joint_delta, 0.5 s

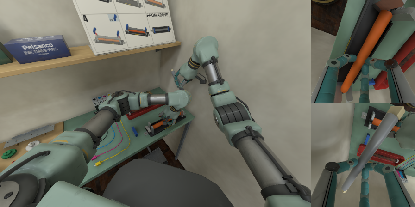R joints 76 -6 -27 62 91 -137 -34, 658 30 228, 26 31 -91, -59 80 10, 15, tips 0 -23 146, 6 10 142, -6 10 142. L joints 74 13 -82 91 109 -136 50, 539 73 36, 21 28 -94, -29 93 21, 16, tips 0 14 143, 22 -14 147, -9 1 140. Torso joints 337. Base. Head 16 42. Camera 108 23 559, 71 20 -67, 27 -96 0

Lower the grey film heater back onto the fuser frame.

R501500500499500500500485t500518491i496486494m501489496 L489498512498495488501485t499493496i479518487m511496496 B500500500
